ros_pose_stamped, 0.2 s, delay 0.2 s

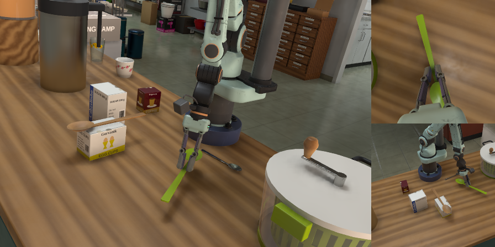R 248 167 57, 32 20 -93, 53 -85 0, 9. Camera 736 658 464, -63 -66 -41, -76 64 14
pose: {position: {x: 0.2481, y: 0.1674, z: 0.0568}, orientation: {x: -0.944, y: -0.271, z: -0.183, w: 0.052}}
gripper: {position: 0.0092}

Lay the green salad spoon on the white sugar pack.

pose: {position: {x: 0.2917, y: 0.1360, z: 0.1056}, orientation: {x: -0.976, y: -0.102, z: -0.189, w: 0.020}}
gripper: {position: 0.0000}
